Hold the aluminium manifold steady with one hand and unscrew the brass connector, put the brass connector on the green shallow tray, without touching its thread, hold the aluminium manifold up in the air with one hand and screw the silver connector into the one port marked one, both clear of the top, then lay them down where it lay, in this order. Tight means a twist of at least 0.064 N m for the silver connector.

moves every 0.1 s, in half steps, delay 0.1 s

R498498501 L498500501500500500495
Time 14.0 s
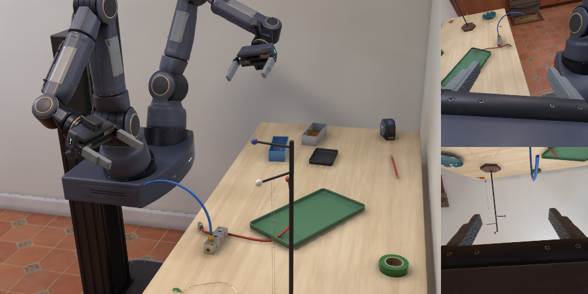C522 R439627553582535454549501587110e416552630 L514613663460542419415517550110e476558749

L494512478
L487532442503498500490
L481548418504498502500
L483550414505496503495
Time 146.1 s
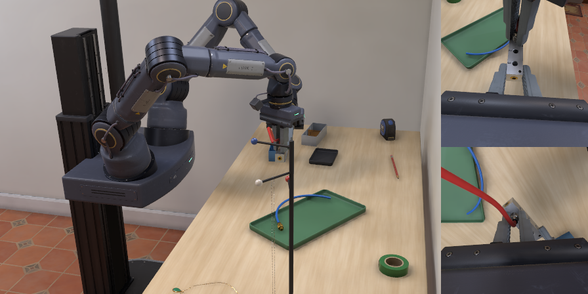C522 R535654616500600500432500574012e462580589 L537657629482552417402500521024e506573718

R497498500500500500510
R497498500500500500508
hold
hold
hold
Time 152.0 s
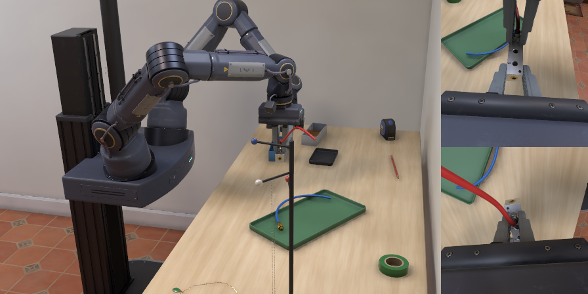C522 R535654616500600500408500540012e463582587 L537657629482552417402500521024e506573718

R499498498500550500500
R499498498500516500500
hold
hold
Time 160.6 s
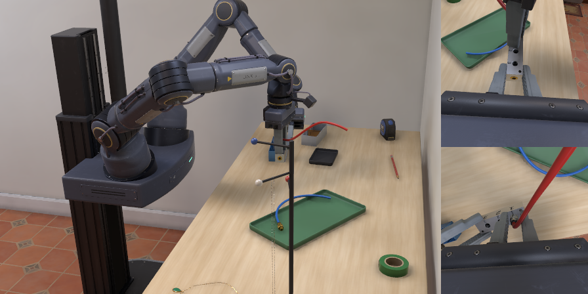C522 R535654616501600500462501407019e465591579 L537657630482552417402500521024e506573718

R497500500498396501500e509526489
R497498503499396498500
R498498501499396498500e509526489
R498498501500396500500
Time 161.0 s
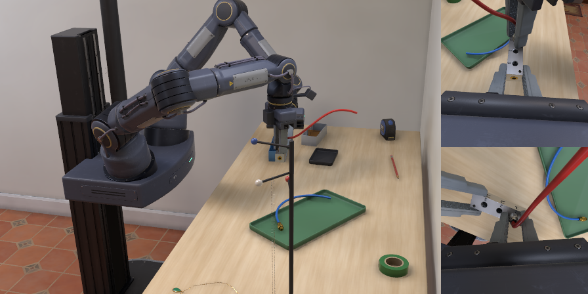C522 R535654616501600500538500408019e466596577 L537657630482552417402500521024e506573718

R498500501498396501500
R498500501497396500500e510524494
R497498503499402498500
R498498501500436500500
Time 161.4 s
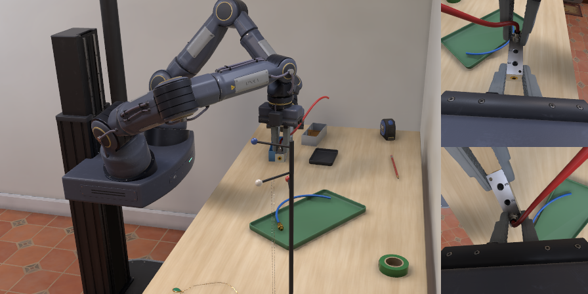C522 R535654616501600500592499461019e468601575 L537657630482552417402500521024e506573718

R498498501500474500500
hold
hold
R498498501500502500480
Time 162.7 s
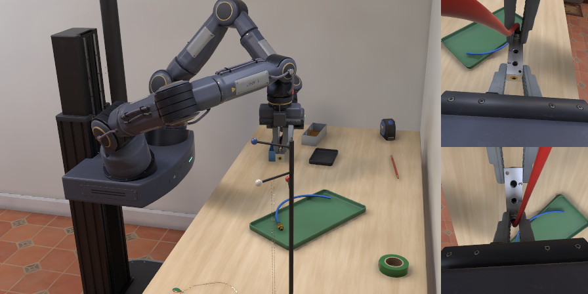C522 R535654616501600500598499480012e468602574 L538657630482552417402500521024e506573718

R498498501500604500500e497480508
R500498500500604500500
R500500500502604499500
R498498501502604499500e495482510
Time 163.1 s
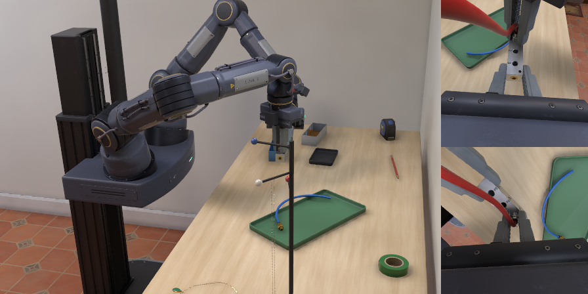C522 R535654616500600500558500418012e467598576 L538657629482552417402500520024e506573718

R498498501500606500500
R500498500500606500500e496482511
R500498500502604499500
R500498500502606499500e496480511
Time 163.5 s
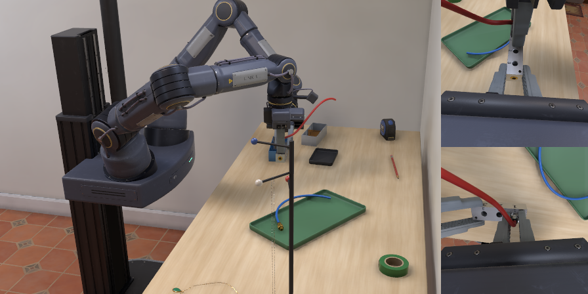C522 R535654616500600500485500401012e466593578 L538657629483552417402500520024e506573718

R499498498500606500500
R500498500499606498500e496480514
R498498501499604498500
R498498501502608499500
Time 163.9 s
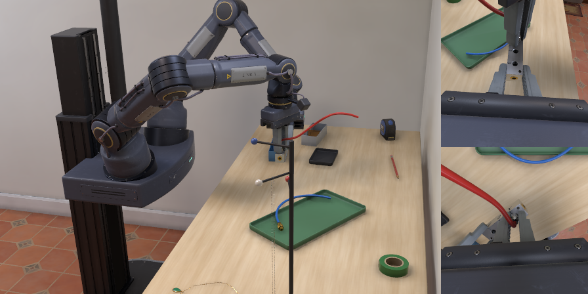C522 R535654616500600500421500439013e465588581 L537657629482552417402500521024e506573718

R498498501502606499500e496484514
R498498501502608499500
R498498501502606499500
R498498501502606499500e499482517
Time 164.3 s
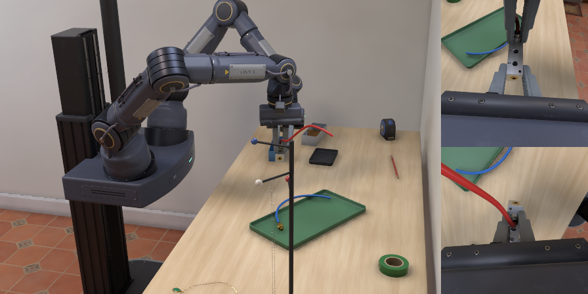C522 R535654616500600500401500512013e463584585 L538657630482552417402500521024e506573718

R498498501500602500500
R500498500500572500500
hold
hold
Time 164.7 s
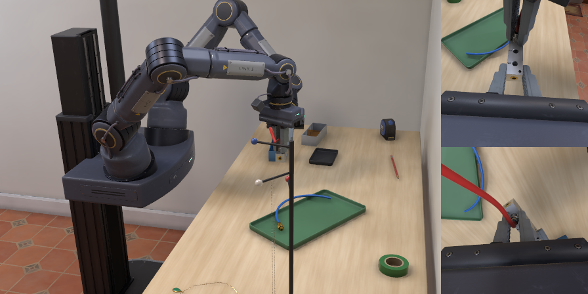C522 R535654616500600500430500571012e463580588 L538657629482552417402500521024e506573718

hold
R498498501499500498516
hold
hold
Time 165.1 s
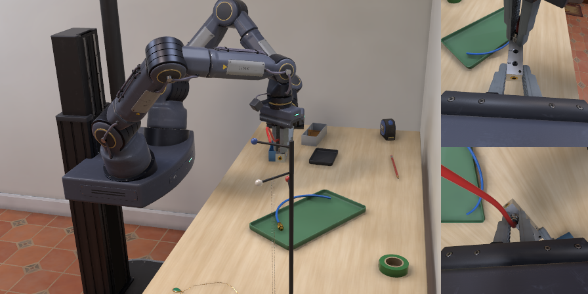C522 R535654616501600500432500573012e463580588 L538657629482552417402500521024e506573718

hold
R498500501500500500500
hold
R498492501500500500503
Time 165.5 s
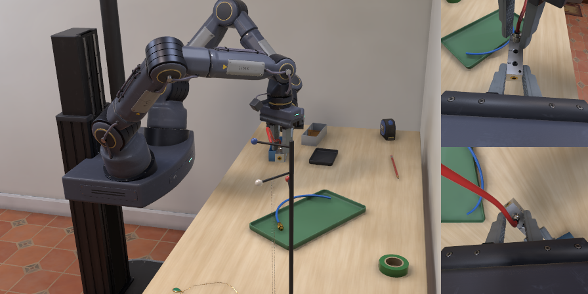C522 R535654616501600500432500573028e463580588 L537657630482552417402500521024e506573718

R498474501
R500454503500500500506e497496503
R505442509
R511438512500500500508
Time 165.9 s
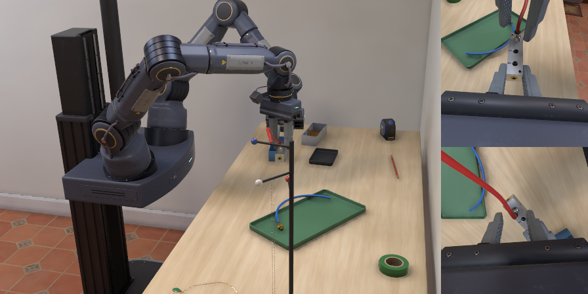C522 R535648616501600500432500573037e462579589 L537657630482552417402500521024e506573718

R516436518
R513446518
R506468510
hold
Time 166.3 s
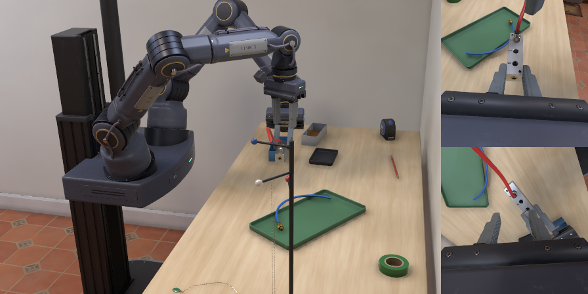C522 R538636619501600500432500573045e464577593 L537657630482552417402500521024e506573718

hold
hold
R460494490497494497503
R421488479493488492504e417464475
R401484472494486490500
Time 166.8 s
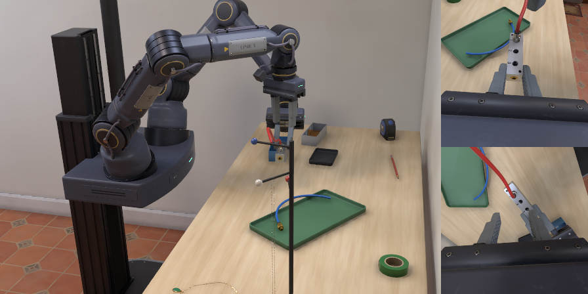C522 R536635618501600499431501572045e461575593 L538657630482552417402500521024e506573718

R404488472493486492506 L493498495
R404488469493486492500 L480502467500502500500
R407490467493486492503 L460506436500504500500
R412494454493484492500 L449508420499506498500e496510447
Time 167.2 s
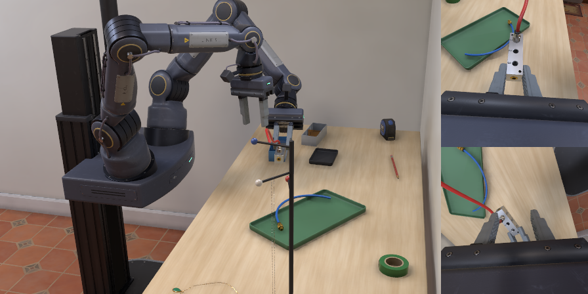C522 R515633612509599495424510564051e436565591 L536657627481552417402500522024e506573717

R417498442492484494500 L446506420497508500500
R429502434490486495500 L449506423497506500500
R436506426490486495504 L449508420498506501500
R439510421492486494500 L449506420500506500500
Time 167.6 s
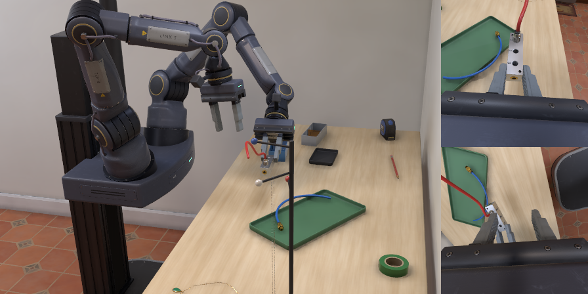C522 R498633601515598490418518555054e413557604 L525659610477552418404500526024e505576706

R439510418492486494500 L449506420500506500500
R439510421490486495500 L449506423497506500500
R441510424489486494505 L450506424497506500500
R441508424489486494500 L450506424499506498500
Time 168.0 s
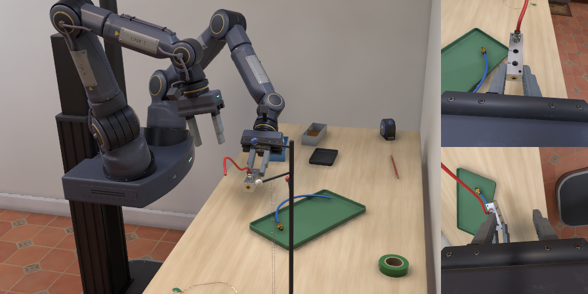C522 R485635583520597486414525545058e403555618 L514661592473552419405500531024e503581694

R439508421489486494500 L447508421500506500500
R440510419490486495500 L450514422498506501500
R443510422490486495504 L453518425497506500500
R442510421490486495500 L452528427497506500500
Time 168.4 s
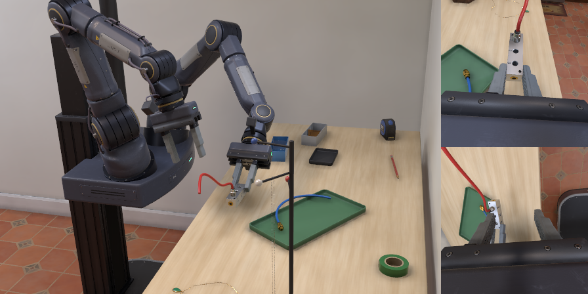C522 R473637566527595482411532534063e401554624 L503664575470552420406500535024e498587681

R440508422489486494500 L455536433497506500500
R441508424489486494500 L463544442498506501500
R445508428490486495500 L469546453498506501500
R466504455 L481546472
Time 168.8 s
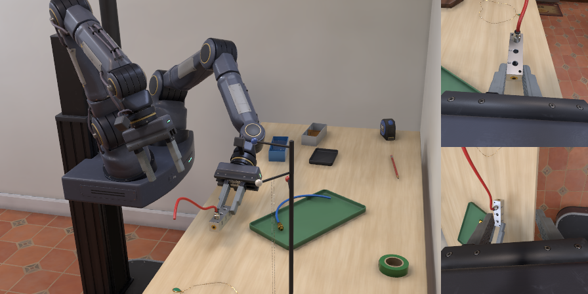C522 R460640549533592478410538522067e402554622 L494672560465551422408500540024e494598669

R485500486497498500503 L488544486e494538478
L496532498e497524487
L498518501e500516494
Le503508497
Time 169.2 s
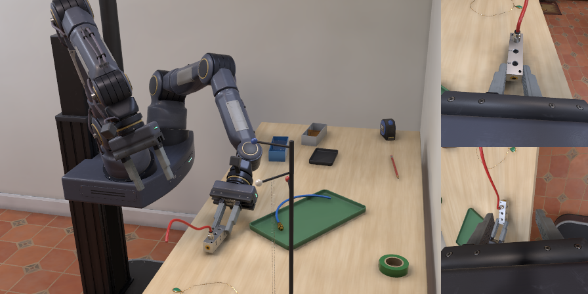C522 R456641543535591477410539518067e403554620 L491682556464551422409499541024e493607663

hold
hold
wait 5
R501498504
hold
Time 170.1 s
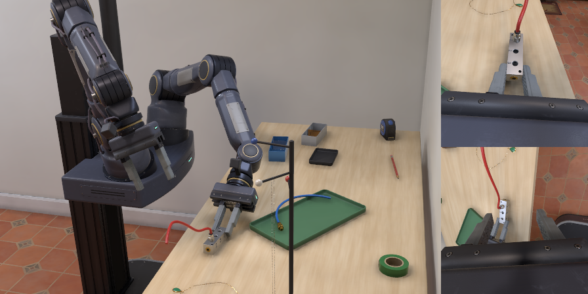C522 R456641543535591477410539518070e403554620 L491682556464551422409500541024e493607663

hold
hold
L500500503502500499520
hold
L500500503500500500500
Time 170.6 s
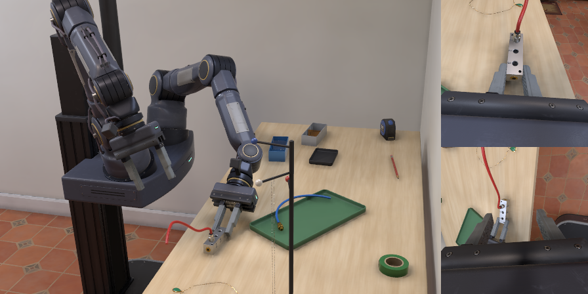C522 R456641543535591477410539518070e403554620 L491682556464551422409500541024e493607663

hold
hold
hold
hold
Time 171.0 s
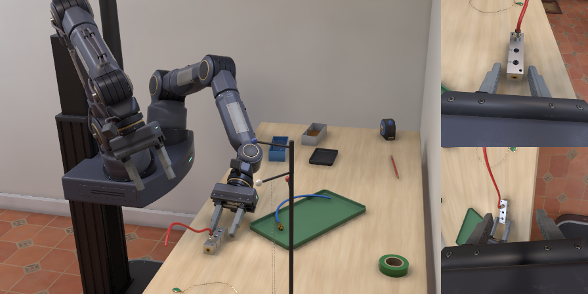C522 R456641543535591477410539518070e403554620 L491683556464551422409500541044e493607663

hold
L501486510500500500508
L508468525
L515454535499500498507
L516450539
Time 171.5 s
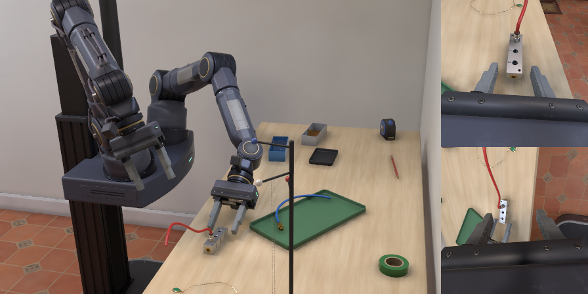C522 R456641543535591477410539518070e403554620 L492680558465551422409500541052e494604665

L514450541500500500508
L516452539
L516452539500500500507
L514452538
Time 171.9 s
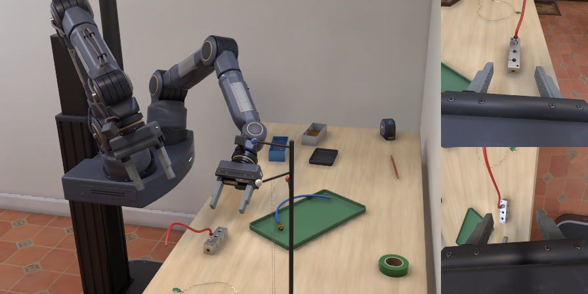C522 R456641543535591477410539518070e403554620 L496669566465551422409500541067e496594673

L511462530
L503482516
L500496506
L498498501
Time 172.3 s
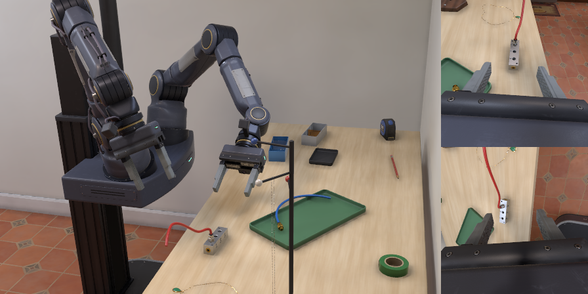C522 R456641543535591477410539518070e403554620 L498662572465551422409500541074e496587678

hold
hold
hold
hold
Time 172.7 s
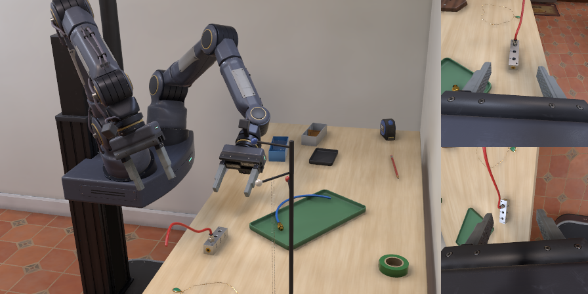C522 R456641543535591477410539518070e403554620 L498662571465551422409500541074e496588678

hold
hold
hold
hold
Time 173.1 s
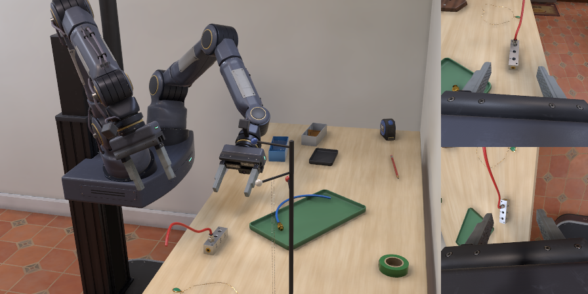C522 R456641543535591477410539518070e403554620 L498662571465551422409500541074e496588678

done
